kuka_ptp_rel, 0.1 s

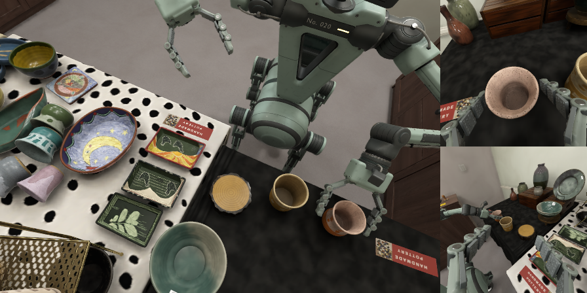R joints -24 86 54 120 -51 56 -2, 486 -249 276, 53 74 -41, 64 -67 -37, 96. L joints 68 55 -67 122 -143 75 64, 633 193 48, 76 -3 -64, -4 -100 1, 108. Torso joints 207. Camera 872 -104 628, -48 -10 -87, -36 93 9

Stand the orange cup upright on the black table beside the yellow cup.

L: PTP_REL {A1 0.00, A2 0.21, A3 0.10, A4 0.47, A5 0.08, A6 0.25, A7 0.15}
